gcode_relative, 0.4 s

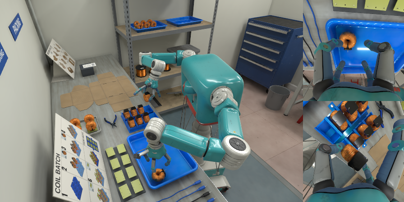R 402 -26 930, 37 16 -91, 35 -94 -2, 55, tips 0 -36 123, 95 0 108, 0 33 123, -97 0 107. L 422 445 896, -5 -5 -100, 90 -43 -2, 69, tips 0 41 123, 41 0 123, 0 -42 123, -41 0 123. Base. Camera 510 957 1604, -11 -81 -58, -99 15 -2

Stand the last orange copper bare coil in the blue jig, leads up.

T1 G91 G1 X-0.6 Y-1.4 Z-10.8 A-1.3 B1.0 C-3.7 S40.4
T2 G91 G1 X-1.4 Y13.8 Z-5.0 A2.7 B-1.7 C-4.0 S69.4
